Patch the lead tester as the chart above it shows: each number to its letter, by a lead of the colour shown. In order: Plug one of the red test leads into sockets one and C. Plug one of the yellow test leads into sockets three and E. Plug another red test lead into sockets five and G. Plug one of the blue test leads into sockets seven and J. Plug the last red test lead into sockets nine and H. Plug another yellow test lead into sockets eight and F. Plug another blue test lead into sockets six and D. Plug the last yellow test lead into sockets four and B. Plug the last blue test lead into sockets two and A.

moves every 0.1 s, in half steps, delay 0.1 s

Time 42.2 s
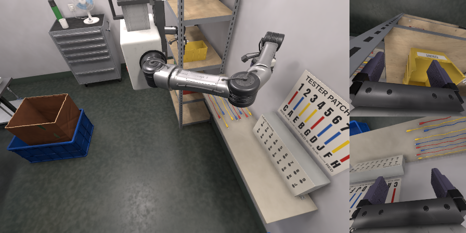C550 R606638430500600500479500598094e559602364 L509695599500600500479500598094e427647604

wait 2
B499500500
B497500500
B496500500
B496500500
B496500500
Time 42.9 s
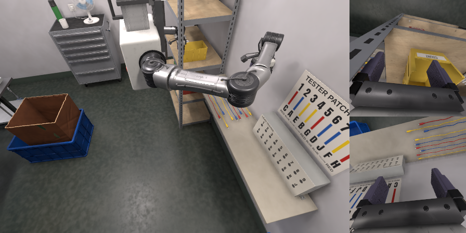C550 R605638430500600500479500598094e558602364 L508695599500600500479500598094e426647604

B495500500
B496500500
B497500500
B497500500
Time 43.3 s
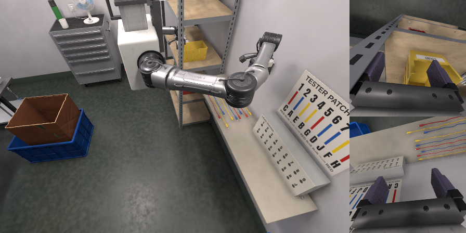C550 R603638429500600500479500598094e556602363 L506695598500600500479500598094e424647604

hold
hold
hold
hold
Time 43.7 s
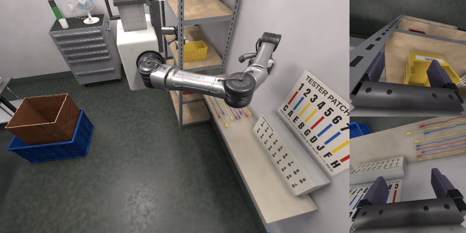C550 R602638429500600500479500598094e555602363 L505695598500600500479500598094e424647604

hold
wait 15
L497500510500500500460
L495500523500500500460
L493500531500500500460
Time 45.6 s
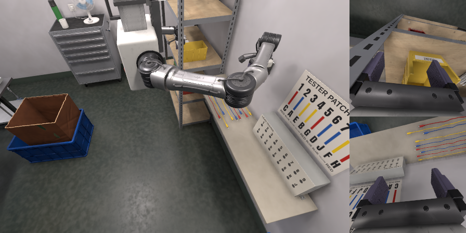C550 R602638429500600500479500598094e555602363 L505695600500600500479500598094e423647604

L492500531
L482500522
L469500510500500500460
L451502496500500500460
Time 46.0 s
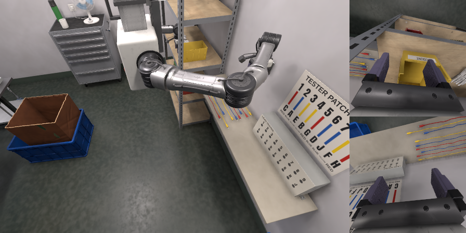C550 R602638429500600500479500598094e555602363 L502694605500600500479500598071e421647603

L440500489500500500460
L444500486500500500463
L458500489
L479500492
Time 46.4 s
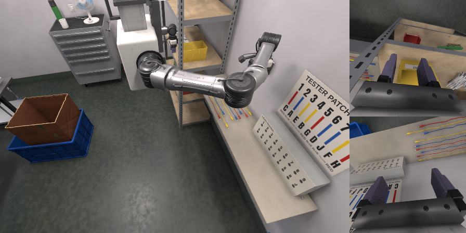C550 R602638429500600500479500598094e555602363 L490694603500600500479500598042e410650597

hold
hold
hold
hold
hold
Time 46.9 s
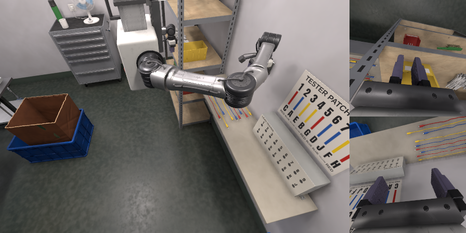C550 R602638429500600500479500598094e555602363 L488695602500600500479500598020e407651595

B496500500
B485500500
B469500500
B455500500
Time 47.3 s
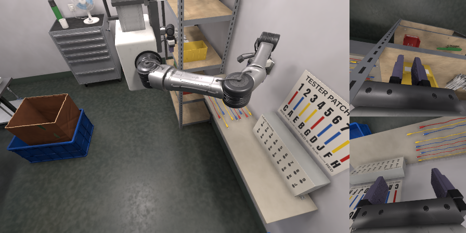C550 R599637429500600500479500598094e553602363 L485694601500600500479500598020e405651594

B447499500
B445499501
B449500501
B458500500
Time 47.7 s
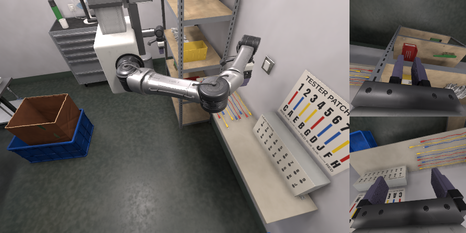C550 R576638424500600500479500598094e532602358 L462695596500600499479501598020e383651590

B472500500
B488500500
hold
hold
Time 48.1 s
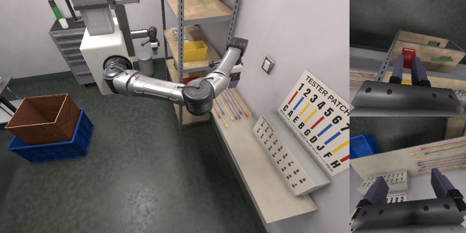C550 R565638421500600500479500598094e519602355 L451695594500600500479500598020e370651587

L500500500
hold
hold
hold
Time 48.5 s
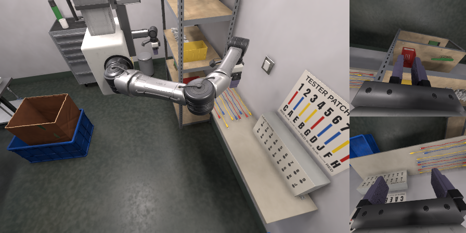C550 R566638422500600500479500598094e519602355 L452695594500600500479500598020e371651587

hold
L500504500502504500500
L502510500504510500500e500508496
L502518500508518499500e501516492
L504526500512526499500e501518490
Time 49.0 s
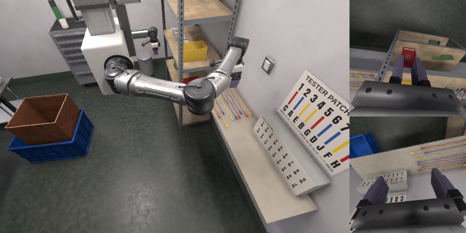C550 R566638422500600500479500598094e519602355 L452696594500600501483499598020e371652587

L504532500516534500500e501522488
L508536499518542502500e502528484
L511540495522550501500e504534479
L517542490525556503500e503538477
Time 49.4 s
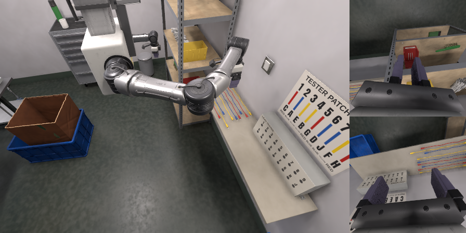C550 R566638422500600500479500598094e519602355 L453702594502599512508488599020e371657584

L520542484527562505500e505542475
L528538481531568507500e507542473
L533534474533572508500e511544471
L539528467535574510500e512544468
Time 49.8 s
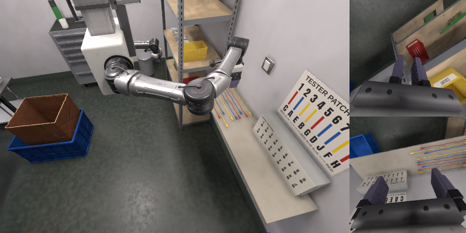C550 R566638422500600500479500598094e519602355 L458711591508595530552470580020e372666579

L546522461540576512500e514546466
L551514454542576511500e518546466
L555504449542574513500e520544465
L554496445546570513500e520540465
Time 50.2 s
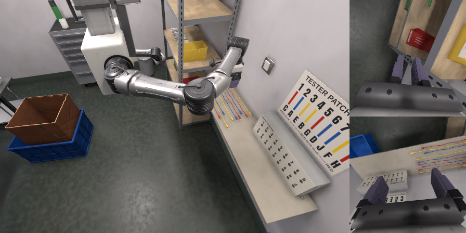C550 R566638422500600500479500598094e519602355 L468716583523585548587460528020e376676572

L556490441546566513500e522538465
L553484438546560511500e522536467
L549476438545554509500e523530469
L545474440543548509500e521526471
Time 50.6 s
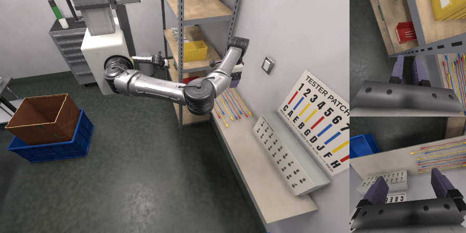C550 R566638422500600500479500598094e519602355 L480714570542569558591470470020e381684564

L540472447539542508500e519524476
L533474452535534506500e518520480
L525476459531526505500e514514482
L521480469522518501500e511510487
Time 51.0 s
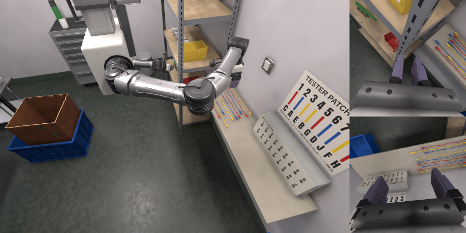C550 R566638422500600500479500598094e519602355 L488708558558554561577490436020e386689559

L514488478514512500500e507508491
L505492489508508501500e504504498
L502496496
hold
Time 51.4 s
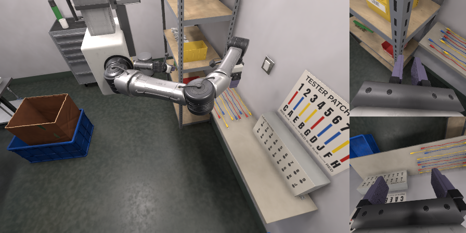C550 R566638422500600500479500598094e519602355 L491705553563547561570500428020e387691557

hold
hold
R500502502
R499506506502500500500
R496514515506498501500
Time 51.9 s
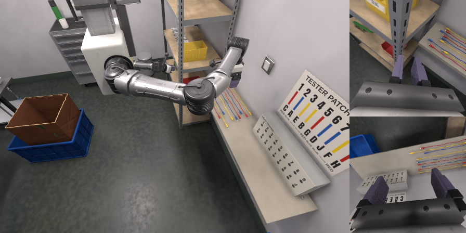C550 R566638422500600500479500598094e519602356 L492705553564547561569500428020e387691557

R493522523510498503500
R490530533514498502500
R487538542519498504500
R482546550523496505500e502526502
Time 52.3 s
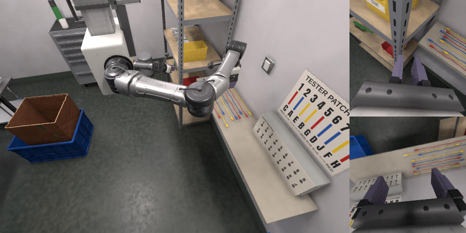C550 R564643428498600509478491597094e520605356 L492705553564547561569500428020e387691557

R477550559527498505500
R471552566531500507500
R464554573535500510500
R459552577540502512500e498552502
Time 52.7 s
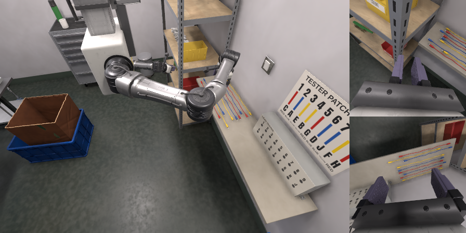C550 R559654441493595530478470593094e521613357 L492705553564547561569500428020e387691557

R453550580542504513500e496554502
R447546583544506517500e494560505
R441540583547510521500e493564507
R437532582549514523500e486568502
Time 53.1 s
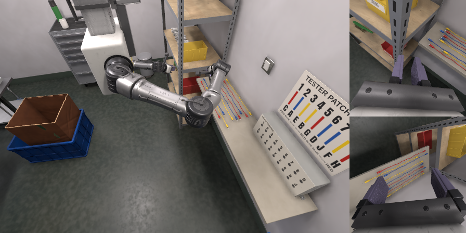C550 R548665459485580558486440579094e520625358 L492705553564547561569500428020e387691557

R436526576549518527500e482572502
R440518571552522528500e478574501
R443510565552526530500e474576501
R446504555550528534500e468576500
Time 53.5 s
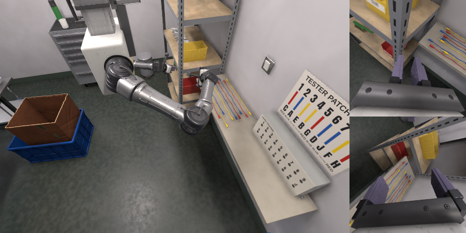C550 R534670476482549585511415551094e517640359 L492705553564547561569500428020e387691557

R453498544549532539500e462576500
R461498533547536541500e458576499
R470498522543540541500e451576498
R479500508541544544500e445574496
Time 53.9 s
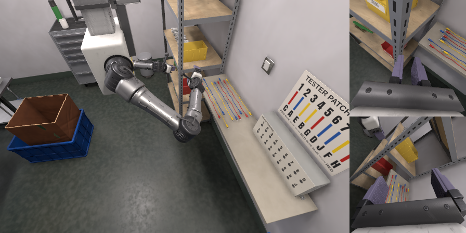C550 R525670484497513599545412513094e509656359 L492705553564547561569500428020e387691557

R483504496538546546500e443570496
R488512485534546546500e441566495
R493520475529548545500
R496526466527548545500
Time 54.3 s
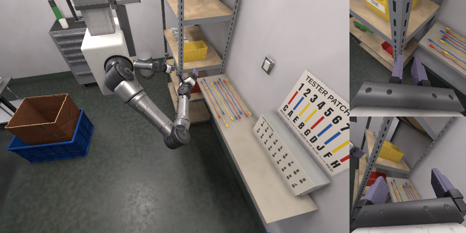C550 R522672483531491595569434471094e497671358 L492705553564547561569500428020e387691557

R493534459521548546500
R490542451517548546500
R488548447515546545500
R483550444511546543500e437534495
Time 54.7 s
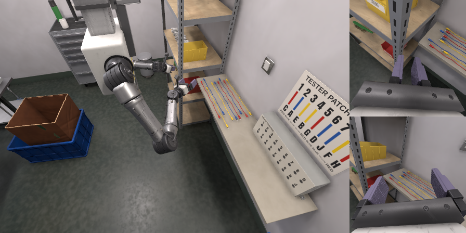C550 R520680473565495576570466437094e483683357 L492705553564547561569500428020e387691557

R477552442507544541500e441528495
R473552443504540538500e443524494
R469552443502538536500e443522494
R468548445502536534500e447518496
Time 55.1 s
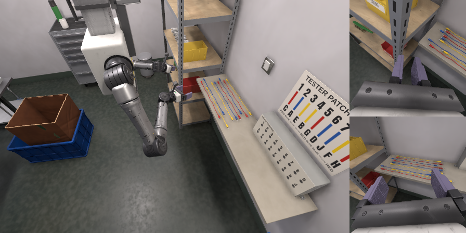C550 R515691460584515551553489416094e469689355 L492705553564547561569500428020e387691557

R466542450499532530500
R466538454497528527500
R467534459497524525500
R468528465496520521500
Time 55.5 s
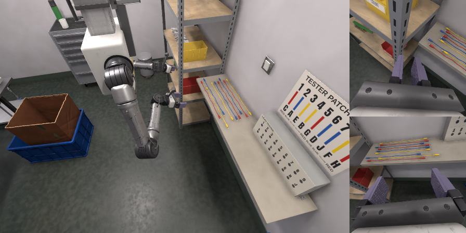C550 R507700449588535531534498406094e458692354 L492705553564547561569500428020e387691557

R473522473498518516500
R479516478497514512500
R486512485499508508500
R491506491499506506500
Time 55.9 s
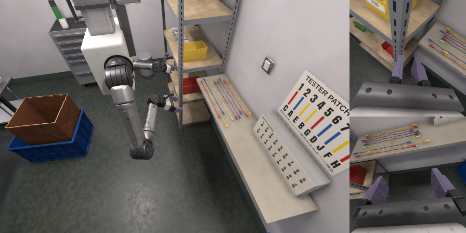C550 R502705444587545520522500403094e452694354 L491705553564547561569500428020e387691557

hold
R500500500
hold
hold
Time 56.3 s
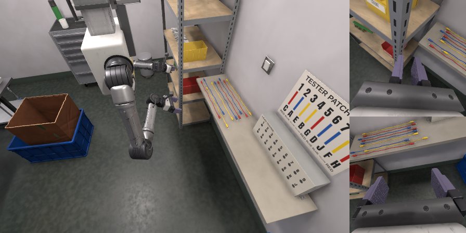C550 R501705443586547518520500402094e450694354 L491705553564547561569500428020e387691557

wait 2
B504500498
B515500493
B529500488
R508498501 B536501485
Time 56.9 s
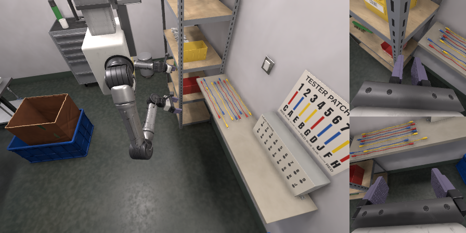C550 R502706442586548517520500402094e452694354 L494705552564547561569500427020e391691557

B532501486
B518500492
hold
hold
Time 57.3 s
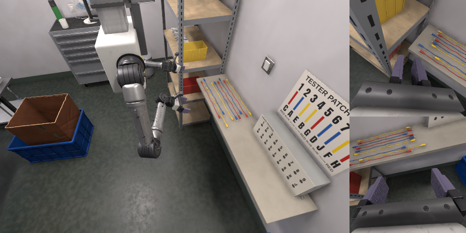C550 R517705442587547514516500401094e461694356 L512705553566547558566500425020e407691561

hold
hold
hold
hold
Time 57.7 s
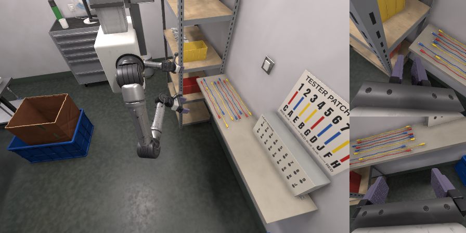C550 R515705442587547514516500401094e460694356 L510705552566547558566500425020e407691561

hold
R500506500 L500506500
R500518500e500518500 L500518500e500518500
R500534500e500536500 L500534500e500536500
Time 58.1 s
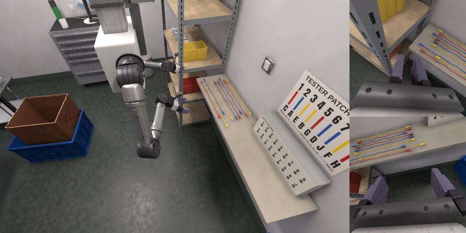C550 R515706442587547514516500401094e460694356 L511706552566547558566500425020e407691561

R500546500e500544500 L500546500e500544500
R500550500e498542498 L500550500e498542498
R500546500e498540498 L500546500e498542498
R500542500e500540500 L500542500e500540500
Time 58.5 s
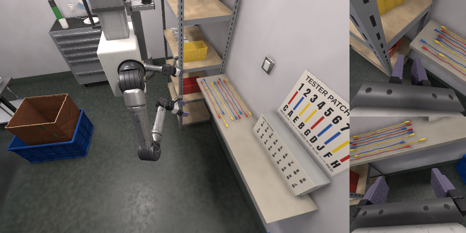C550 R515715442587547514516500401094e460702356 L511715552566547558566500425020e406699561

R500540500e500540500 L500540500e500540500
R500538500e500540500 L500538500e500540500
R500538500e500540500 L500538500e500540500
R500534500e502540500 L500536500e500540502
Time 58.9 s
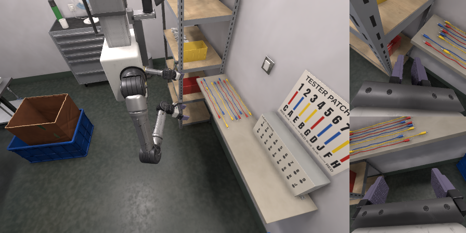C550 R515724442587547514516500401094e460711355 L511724552566547558566500425020e406708560

R500524500e504538502 L500524500e502536504
hold
hold
hold
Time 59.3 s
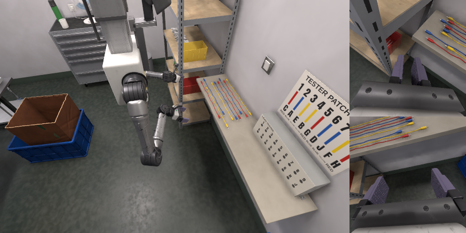C550 R515729442587547514516500401094e461718356 L510729552566547558566500425020e407715561

hold
hold
R519502504500504500460 L514502502500496500500
R539502510500510500460 L529502505500492500500
